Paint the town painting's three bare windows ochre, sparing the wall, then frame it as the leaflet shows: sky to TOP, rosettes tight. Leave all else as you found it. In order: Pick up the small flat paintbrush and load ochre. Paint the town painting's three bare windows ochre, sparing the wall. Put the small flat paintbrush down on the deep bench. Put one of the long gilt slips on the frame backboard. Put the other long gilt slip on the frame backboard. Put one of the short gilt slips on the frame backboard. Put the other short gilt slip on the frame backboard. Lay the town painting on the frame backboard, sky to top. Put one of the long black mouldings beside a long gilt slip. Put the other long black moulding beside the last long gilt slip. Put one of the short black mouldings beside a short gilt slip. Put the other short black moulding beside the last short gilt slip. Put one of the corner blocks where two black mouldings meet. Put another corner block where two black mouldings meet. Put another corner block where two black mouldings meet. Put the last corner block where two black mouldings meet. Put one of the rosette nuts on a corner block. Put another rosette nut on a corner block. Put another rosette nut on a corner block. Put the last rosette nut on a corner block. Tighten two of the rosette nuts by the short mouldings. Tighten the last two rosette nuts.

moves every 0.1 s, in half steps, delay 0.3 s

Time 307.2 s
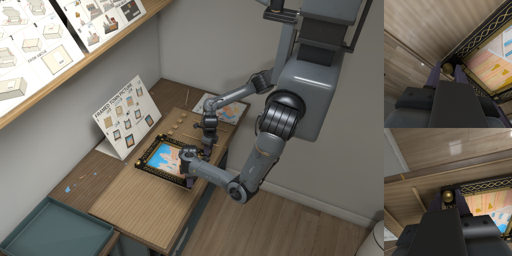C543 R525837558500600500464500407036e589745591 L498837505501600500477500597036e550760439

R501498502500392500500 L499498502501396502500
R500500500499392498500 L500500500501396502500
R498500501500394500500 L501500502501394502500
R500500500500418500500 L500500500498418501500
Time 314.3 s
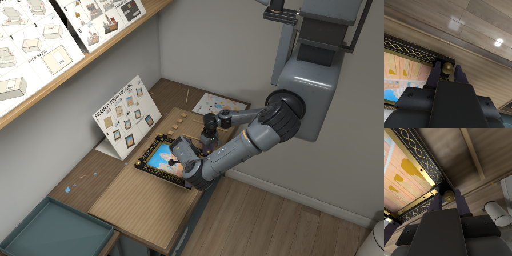C543 R524837558500600501568500573036e612762554 L499837505500600500484500401036e506738437

R500500500500394500500 L501500502500392500500
R500500500500394500500e474488544 L501500502500392500500
R500500500500394500500 L500500500500394500500
R499500502499394498500 L500500500500394500500
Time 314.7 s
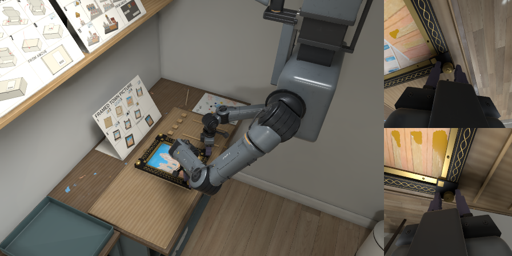C543 R524837558500600500492500600036e609761560 L499837505500600500562500422036e513744435

R500500500499394498500 L500500500498392501500
R500500500498394501500 L500500500498392501500
R501500502498394499500 L500502500500394500500
R500500500499394498500 L502502499501394502500
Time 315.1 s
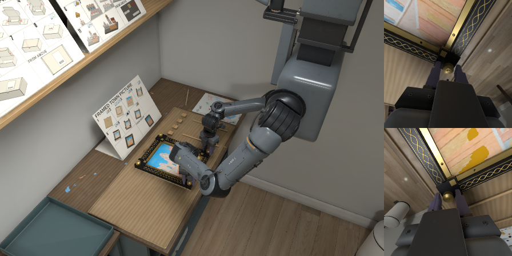C543 R524837558500600501421499561036e603758571 L499837505500600500600500493036e522750435

R499500498500394500500 L500500500501394502500
R502500499500394500500 L500500500500394500500
R501500502500394500500 L500500500500394500500
R498500501498394501500 L500500500501394502500
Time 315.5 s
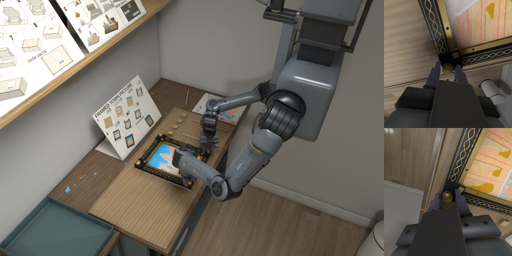C543 R524837558500600500402500483036e596752582 L499837505500600500572500569036e533755436

R500500500498394501500e477476524 L500500500501394502500
R500498500500394500500 L500500500500394500500
R500500500500392500500 L500498500500394500500
R498500501500392500500 L501498502499394502500
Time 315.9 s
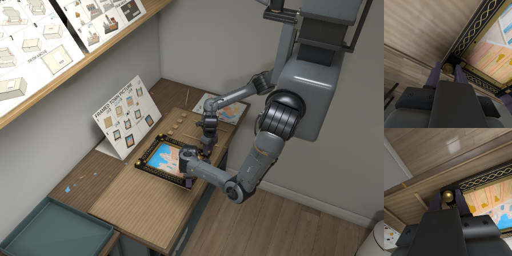C543 R524837558500600500446500416036e590746590 L499837505500600500498500600036e547760438

R499500498500394500500 L500500500499394502500
R500498500500394500500 L501500502501394502500
R501498502499394498500e476476512 L500500500500394500500
R500500500499394498500 L501500502500394500500
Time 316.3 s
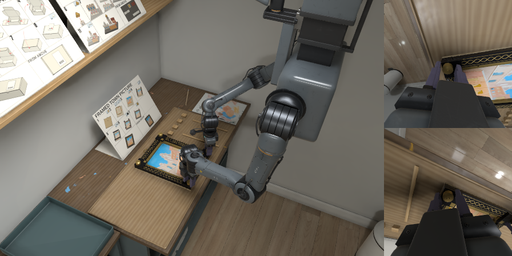C543 R524837558500600500526500403036e584740595 L499837505500600500425501566036e556761440

R499500498500418500500 L498500501499418502500e507502502
R500500500500460500500 L500500500499464502500
R500500500
L500500500500500500500
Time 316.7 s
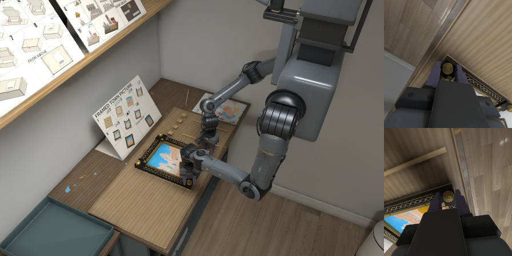C543 R525837558500600500588500453036e578734597 L499837505501600500401501488036e562762443

R500500500500502500464 L500500500500500500464
hold
hold
hold
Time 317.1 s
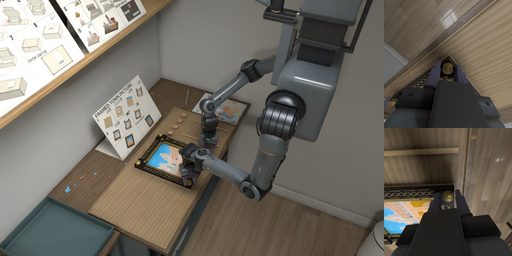C543 R524837558500600500595500469036e577733598 L499837505500600500404500472036e562762443

hold
hold
hold
hold
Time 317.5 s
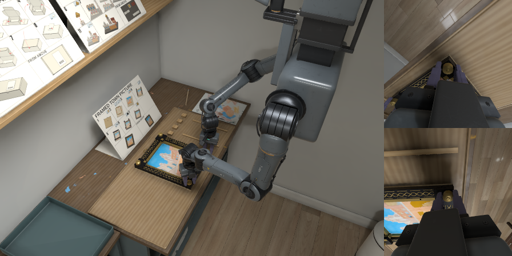C543 R525837558500600500595500469025e577733598 L499837505500600500404500472025e562762443

R498500501500524500500 L500500500500526500500
R498500501500568500500 L500500500500570500500
R498500501500598500500 L500500500500598500500
R498500501500608500500 L500500500500606500500
R500500500501608502500 L500500500500606500500e470496489
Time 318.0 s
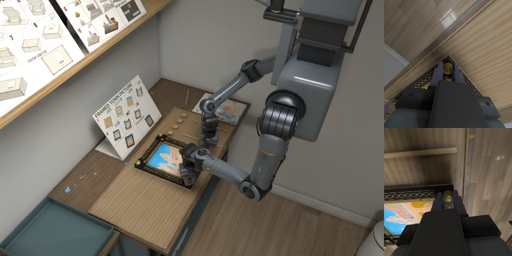C543 R525837558500600500592500462025e578733598 L499837505500600500402500480025e561762443

R499500498501608502500 L498500501500606500500
R499500498500608500500 L498500501500606500500
R499500498500606500500e528532474 L498500501500608500500
R499500498500606500500 L498500501500608500500
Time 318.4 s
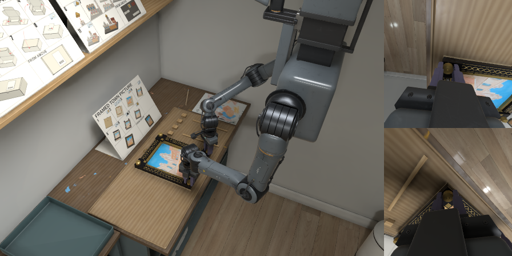C543 R525837558500600500538500407025e583739595 L499837505500600500417500556025e557762440

R499500496500606500500 L498500501500606500500e446488491
R499500496500608500500 L498500501500606500500
R499500496500608500500 L498500501500608500500
R499500496500608500500 L498500501501608502500
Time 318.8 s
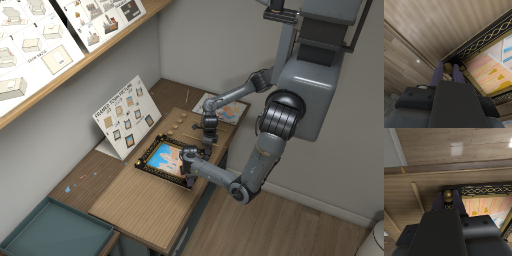C543 R525837559500600500458500409025e589745590 L499837505500600500485500599025e549760439

R499500496500608500500 L498500501501606502500
R497500497501606502500e531530453 L498500501500606500500
R497500495499606502500 L498500501500606500500
R497500495499608502500 L498500501500606500500
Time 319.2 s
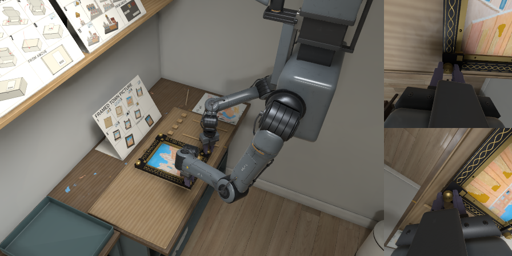C543 R525837559500600500402501481025e596752581 L499837505500600501571500571025e533755436

R497500495498608501500 L498500501500606500500
R497500495498606501500 L498500501500608500500
R497500495501606502500 L498500501501608502500
R495500497501608502500 L498500501501608502500
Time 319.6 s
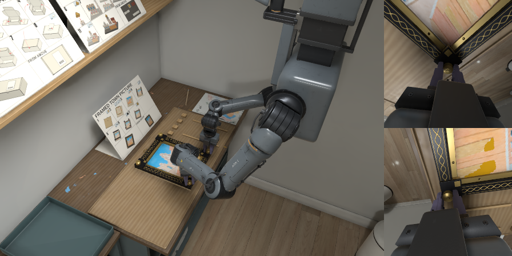C543 R525837559500600500414500551025e602757573 L499837505500600500600500506025e524751435

R495500497498608501500 L498500501500606500500
R495500497499608502500 L498500501500606500500
R495500497499606502500 L498500501500606500500
R495500497499606502500 L498500501501608502500
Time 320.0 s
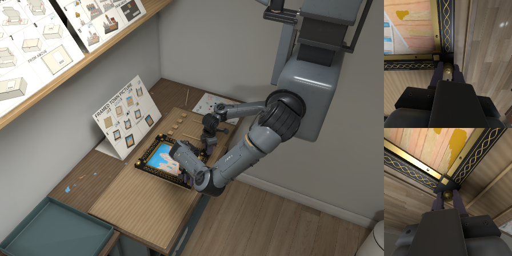C543 R525837559501600501490499599025e609761560 L499837505500600500564500423025e513743435

R495500497501606502500 L498500501501608502500
R495500497501608502500 L498500501500608500500
R496500499498608501500 L498500501500606500500
R498500499499606502500 L498500501500606500500
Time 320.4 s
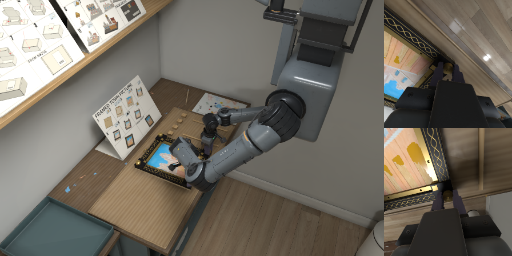C543 R525837558500600500558499582025e612762555 L499837505500600500497500400025e507739437

R498500499501606502500 L498500501500608500500
R498500499500608500500 L498500501500608500500
R498500499500608500500 L498500501500606500500
R498500499500582500500 L498500501500582500500
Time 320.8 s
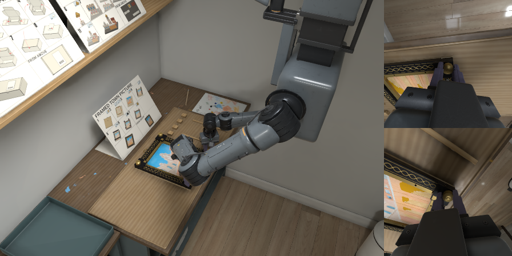C543 R525837558500600500599500512025e612762549 L499837505500600500425500434025e501733439

R498500499500538500500 L498500501501538502500
hold
L498500501500500500500
hold
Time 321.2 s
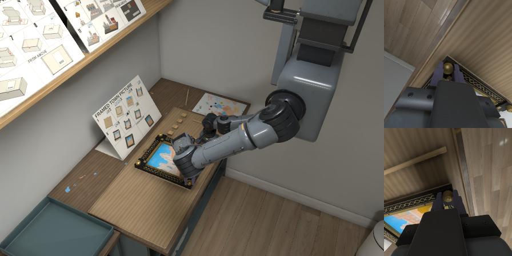C543 R525837558500600500579500439025e610761544 L499837505500600500400500507025e497727443

hold
R499500498500500500511 L498500501500500500511
hold
hold
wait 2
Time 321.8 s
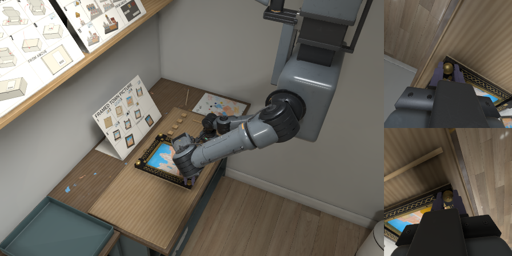C543 R525837558500600500578500438025e610761544 L499837505500600500400500508025e497727443

hold
R500500500500474500500 L502500499500476500500
R498500501500430500500 L502500499500432500500
R501500502500402500500 L502500499500402500500
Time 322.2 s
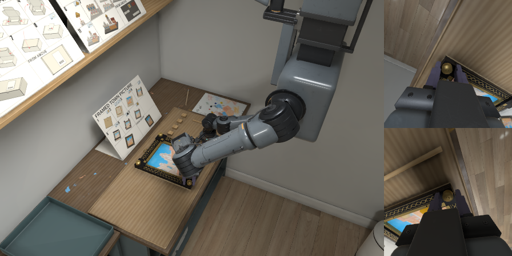C543 R525837558500600500578500438036e610761544 L498837505500600500400500508036e497727443

R501498502500394500500 L500500500500392500500
R500500500498394501500 L500500500500392500500
R500500500498394501500e505500526 L499500498500394500500
R500500500500394500500 L498502499500394500500
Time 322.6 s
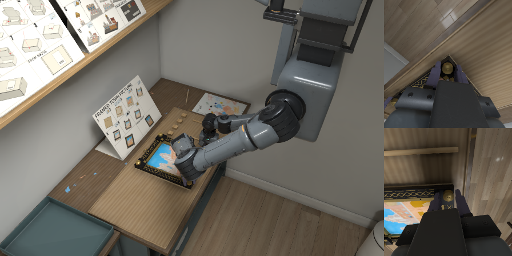C543 R524837558500600500598500479036e611762547 L499837505500600500407500464036e499730441

R501500502500394500500 L500502500498392501500
R499500498498394501500 L500500500498392501500
R500500500498394501500 L500500500500394500500
R500500500500394500500 L501500502501394502500
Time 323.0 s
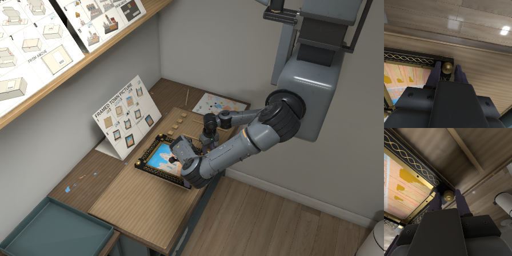C543 R524837558500600501582500558036e612762553 L499837505501600500464500407036e505736437

R500500500499394498500 L501500502501392502500
R501500502499394498500 L502500499500392500500
R498500501500394500500 L500500500500394500500
R500502500500394500500e469484549 L500502500500394500500
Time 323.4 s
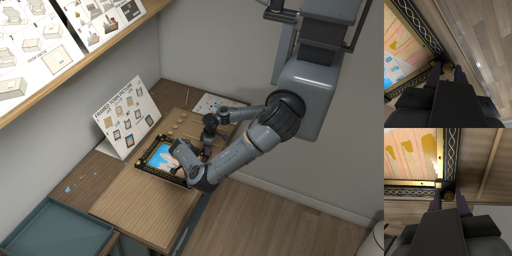C543 R524837558499600500513500599036e610761559 L498837505500600500544500410036e511742435

R500500500499394498500 L500502500500394500500
R500500500499394498500 L498500501500394500500
R499500498498394501500 L500500500500392500500
R501500502498394501500 L502500499500392500500
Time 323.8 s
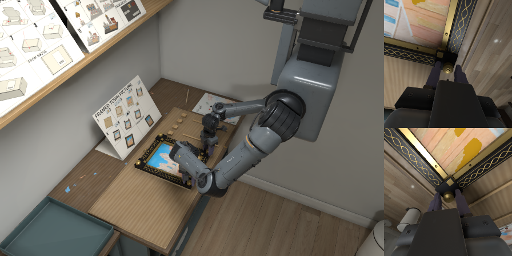C543 R524837558500600501427499569036e603757571 L499837505500600500599500483036e522749435

R501500502499394498500 L502500501500394500500
R500500500499396498500 L500500500500394500500
R499500498500394500500 L498500501500394500500
R500500500500394500500 L500500500498394501500
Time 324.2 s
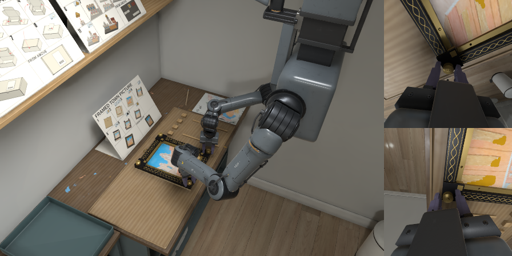C543 R524837558499600500400499503036e598753580 L499837505500600500585499553036e530754435

R500498500500394500500e476476527 L500500500499392502500
R500498500498394501500 L500500500501394502500
R499500498498392499500 L502500499501394502500
R501500502500392500500 L501500502501394502500
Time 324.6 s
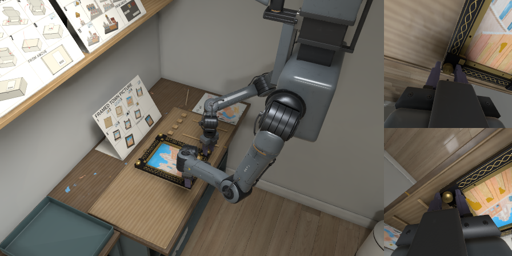C543 R525837558500600500430500429036e591747588 L499837505501600500518500598036e543759438

R499500502500392500500 L498500501501394502500
R500500500500394500500 L500500500500394500500
R499500498500394500500 L500498500500394500500
R500500500500394500500e478476512 L500500500499394502500
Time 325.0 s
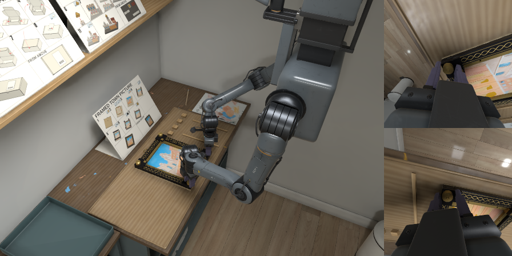C543 R524837558500600500505500400036e585741594 L499837505500600500439500580036e554761440

R500498500500392500500 L500500500499394502500
R500500500499418498500 L498500501500420500500
R498500501500462500500 L501500502500464500500
L500500500
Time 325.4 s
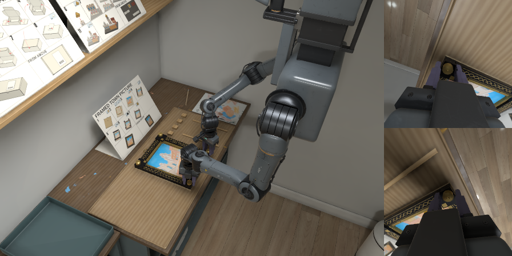C543 R524837558500600500577500436036e579735597 L499837505500600500400500509036e560762442

hold
R500500500499502498464 L500500500500500500464
hold
R500500500
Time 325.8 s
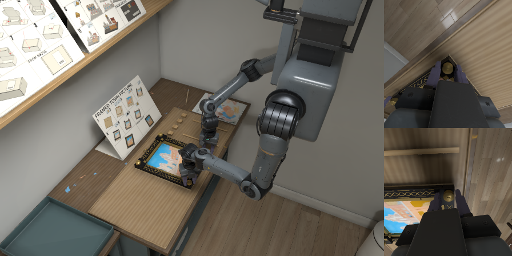C543 R524837558500600500595500470036e576732598 L499837505500600500404500472036e562762444

hold
hold
hold
R498500501501524502500 L500500500500526500500
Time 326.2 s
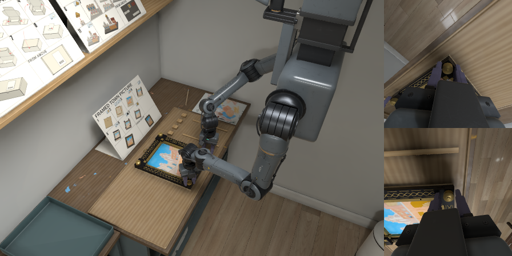C543 R525837558501600500595500469027e576732598 L499837505500600500404500472026e562762444

R498500501501568502500 L500500500500570500500
R498500501500598500500 L500500500500598500500
R500500500501606502500 L500500500500606500500e473500482
R499500498501608502500 L500500500500608500500
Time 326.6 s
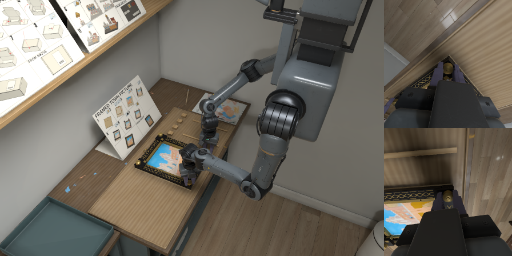C543 R525837558500600500589500455025e578734597 L499837505500600500401500488025e561762443

R499500498500608500500 L498500499500608500500
R499500498500608500500e529530478 L498500501500606500500
R499500498500608500500 L498500501501606502500
R499500498500606500500 L498500501501608502500
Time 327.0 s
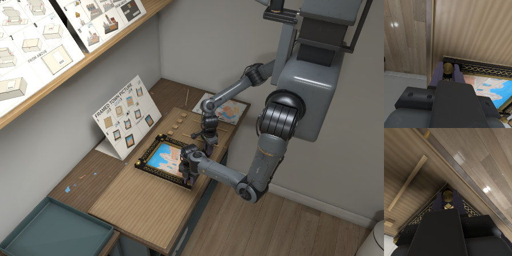C543 R525837558500600500538500407025e583739595 L499837505500600500417500556025e557762440

R499500496500606500500 L498500501500608500500e448490491
R499500496500606500500 L498500501500606500500
R499500496500608500500 L498500501500606500500
R499500496500608500500e529530461 L498500501500608500500
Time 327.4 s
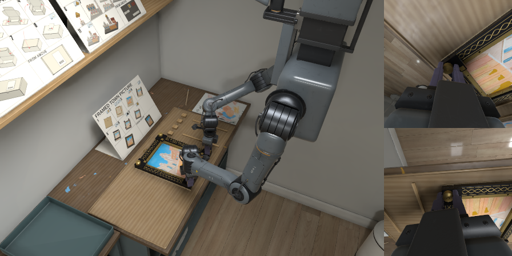C543 R525837559500600500457500410025e589745591 L499837505500600500485500599025e549760438

R499500496500606500500 L498500501500608500500
R497500497500606500500 L498500501500606500500
R497500497500608500500 L498500501500606500500
R497500497500608500500 L498500501500606500500
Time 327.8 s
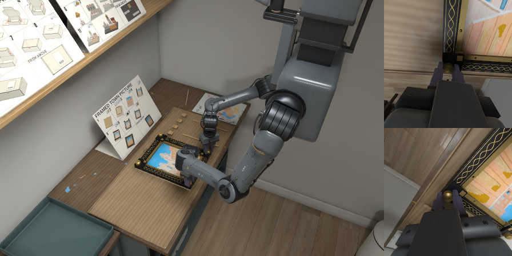C543 R525837559500600500404500471025e595751584 L499837505500600500563500578025e537757437

R497500495501606502500 L498500501500606500500
R497500497501606502500 L498500501500606500500
R497500497499608502500 L498500501500606500500
R495500497499608502500 L498500501500606500500
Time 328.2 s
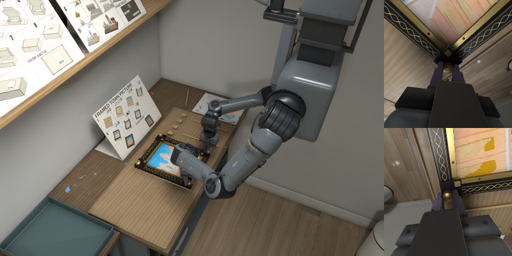C543 R525837559500600500414500551025e601756574 L499837505500600500600500506025e524751435

R495500497498608501500 L498500501500608500500
R495500497500608500500 L498500501500608500500
R495500497500606500500 L498500501500608500500
R495500497501606502500 L498500501500608500500
